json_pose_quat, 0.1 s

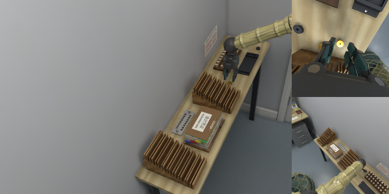R 787 -541 65, 0 0 -100, -100 1 0, 38. Base. Camera 367 791 1317, 46 -55 -70, -85 -49 -17
{"arm": {"position": [0.787, -0.541, 0.065], "rotation": [0.001, 0.704, -0.710, 0.000], "gripper": 0.038}, "base": [0.000, 0.000, 0.000]}

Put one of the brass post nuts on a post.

{"arm": {"position": [0.787, -0.541, 0.062]}}
